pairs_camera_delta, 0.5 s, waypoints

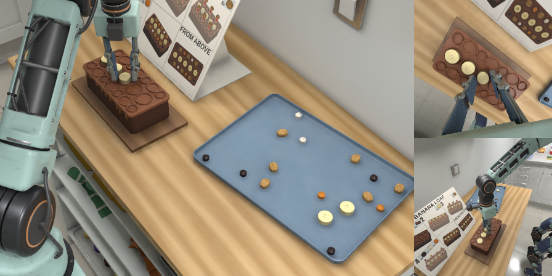R -197 -159 1479, 0 69 72, 100 2 -2, 34. Base. Camera 1066, 0 -69 -72

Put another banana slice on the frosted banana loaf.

position x=+4 y=-14 z=-20 | base forward=+0 left=+0 turn_left=+0.0
